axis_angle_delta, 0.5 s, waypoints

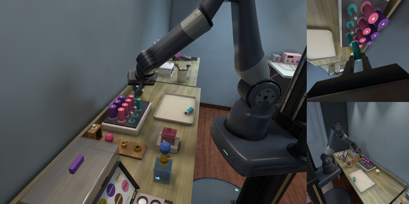R 486 -224 1000, 14 -67 -73, 99 12 8, 23. Base. Camera 527 545 1344, -13 -87 -48, -99 13 4

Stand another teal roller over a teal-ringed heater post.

position: 1.0 0.3 -0.5; rotation: -0.68 0.66 0.33 5.5; gripper: 1.5
base: 0.0 0.0 0.0
